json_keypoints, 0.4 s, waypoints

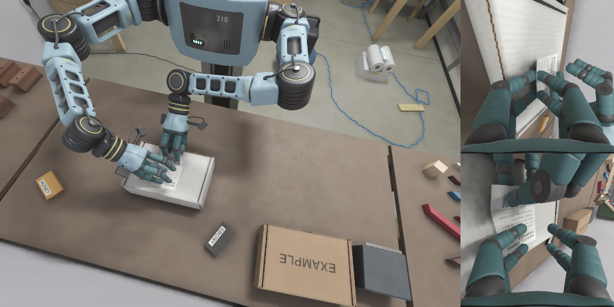R 578 -34 915, 2 70 -71, 3 71 70, 30, tips 19 -23 131, 19 23 131, -19 24 131, -19 -23 131. L 508 -37 899, 74 -2 -67, 67 -2 74, 0, tips 18 5 131, 19 -7 131, -19 -6 130, -19 7 130. Base. Camera 758 163 1489, -45 -4 -89, -19 98 6
{"right": {"points": [575.1, -118.7, 1000.0, 577.2, -52.3, 896.9, 578.5, -16.5, 932.3], "thumb": [19.0, -23.3, 131.0], "index": [18.6, 23.3, 131.0], "middle": [-18.6, 23.6, 131.3], "ring": [-18.6, -23.1, 130.8]}, "left": {"points": [419.0, -34.2, 979.2, 514.9, -36.8, 906.4, 501.5, -36.3, 891.6], "thumb": [18.1, 5.5, 131.0], "index": [18.6, -7.3, 130.5], "middle": [-18.6, -6.4, 130.3], "ring": [-18.6, 6.8, 130.0]}, "base": [0.0, 0.0, 0.000]}

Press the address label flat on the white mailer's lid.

{"right": {"points": [574.0, -110.4, 978.8, 576.2, -45.1, 875.0, 577.6, -9.0, 910.0], "thumb": [19.0, -23.9, 131.1], "index": [18.6, 24.3, 131.1], "middle": [-18.6, 24.8, 131.3], "ring": [-18.6, -23.4, 131.6]}, "left": {"points": [419.0, -34.2, 979.3, 514.9, -36.8, 906.5, 501.5, -36.4, 891.6], "thumb": [18.1, 0.8, 129.7], "index": [18.6, -3.0, 128.7], "middle": [-18.6, -2.7, 128.6], "ring": [-18.6, 0.5, 126.8]}, "base": [0.1, 0.1, 0.001]}
